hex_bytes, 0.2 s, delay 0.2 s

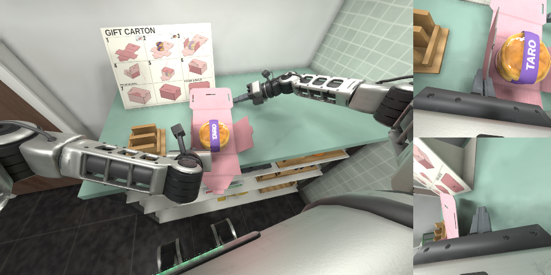R 135 371 533, -78 56 29, 63 66 41, 0. L -47 376 256, -3 66 75, 100 0 4, 1. Base. Head -19 50. Camera 1195, 0 77 64, 100 0 0

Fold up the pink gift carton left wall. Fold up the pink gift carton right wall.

7E27618F3800800800FF27FA8028048027DE7FFFFF800800800800800
